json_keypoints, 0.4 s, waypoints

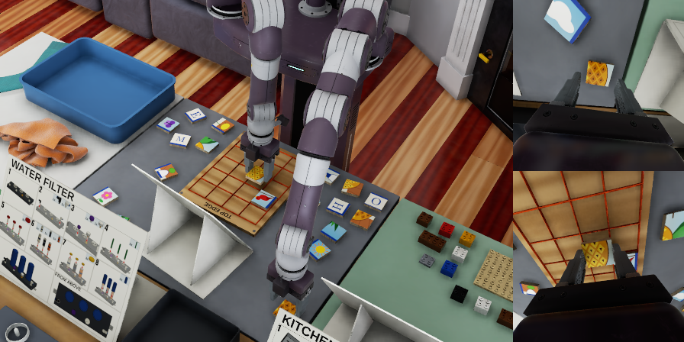R 239 29 55, 0 -1 -100, 1 100 -1, 50. L 555 320 50, -1 0 -100, 8 100 0, 62. Base. Camera 1396 747 1389, -61 -38 -70, -55 83 3
{"right": {"points": [238.9, 30.2, 175.3, 238.9, -5.6, 55.5, 239.3, 64.5, 55.1]}, "left": {"points": [556.4, 319.7, 170.3, 558.6, 360.5, 50.3, 552.1, 278.7, 50.4]}, "base": [0.0, 0.0, 0.000]}

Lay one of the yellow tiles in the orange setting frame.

{"right": {"points": [235.9, 28.9, 167.9, 236.6, -5.4, 48.1, 236.7, 61.6, 47.6]}, "left": {"points": [555.5, 319.7, 162.0, 559.1, 360.2, 41.9, 551.5, 278.5, 42.2]}, "base": [-0.1, 0.0, 0.000]}
